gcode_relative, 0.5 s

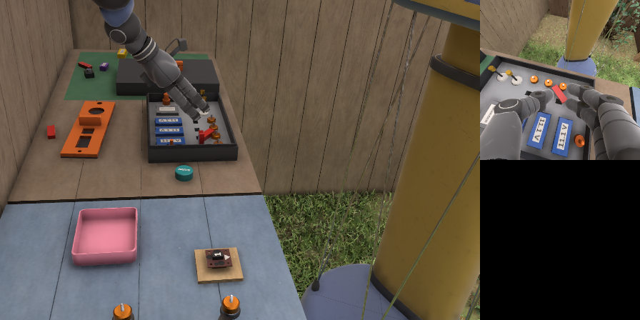R 544 -336 911, -63 12 -77, 17 99 1, 22, tips 0 -23 177, 15 21 178, -15 21 178. Base. Camera 1038 614 1412, -48 -71 -52, -85 52 7

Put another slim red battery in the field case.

G91 G1 X-4.3 Y7.6 Z-0.8 A9.9 B4.1 C25.0 S21.9
